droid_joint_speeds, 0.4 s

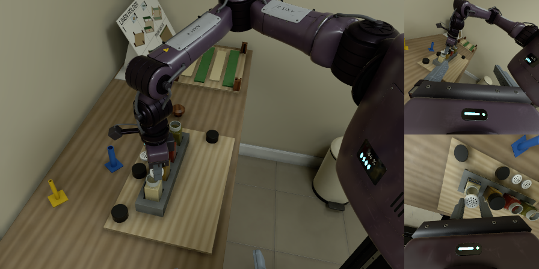R joints 87 58 -101 100 -76 -4 -54, 465 -291 159, 0 0 -100, 10 -99 0, 33. L joints 25 52 -20 113 -67 41 -113, 396 69 370, -18 -97 -16, -89 9 44, 110. Torso joints 824. Camera 473 238 805, -16 -70 -70, -99 16 7

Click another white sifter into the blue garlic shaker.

[0.12, -0.08, -0.17, -0.08, 0.07, 0.07, -0.03, 1.00, 0.00, 0.00, 0.00, 0.00, 0.00, 0.00, 0.00, 0.00, -0.001]
